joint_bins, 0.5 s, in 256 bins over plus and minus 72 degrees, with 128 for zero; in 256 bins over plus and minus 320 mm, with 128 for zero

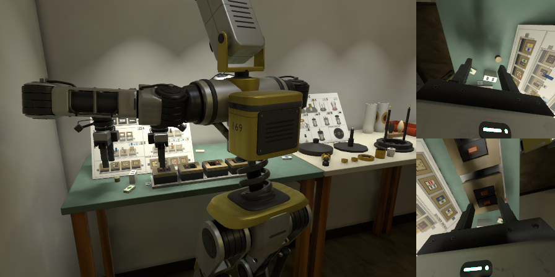R joints 96 -17 -103 80 -82 76 -161, 320 169 83, 0 1 -100, -97 24 0, 52. L joints 111 75 -119 113 92 -80 -78, 379 351 102, 0 0 -100, 91 -42 0, 59. Torso joints 421. Base. Camera -609 461 429, 85 -45 -26, -48 -88 -2

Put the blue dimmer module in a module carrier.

137 165 124 161 129 124 166 120 128 128 128 128 128 128 128 137 128 128 128 128
